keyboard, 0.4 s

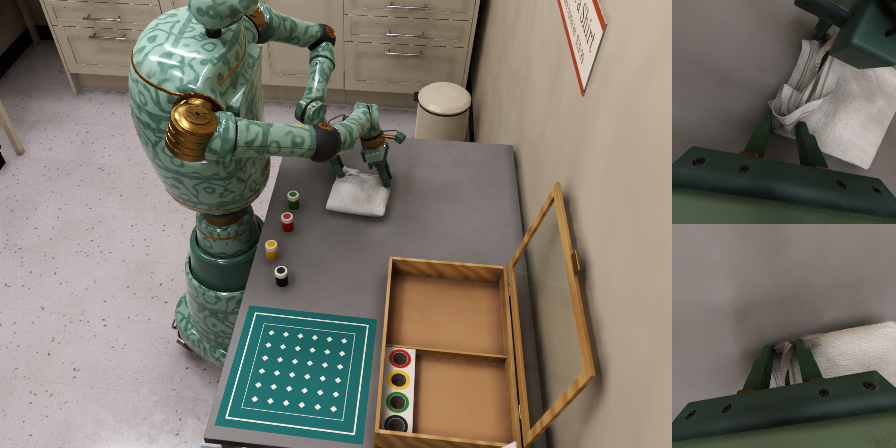R 138 1242 1377, 33 92 -21, -17 -16 -97, 32. L 0 1242 1420, 40 90 -16, 0 -18 -98, 35. Base. Camera 1261, -1 72 69, 100 1 0

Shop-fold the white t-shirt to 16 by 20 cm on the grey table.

R> a1 s5 x11 L> s6 x13
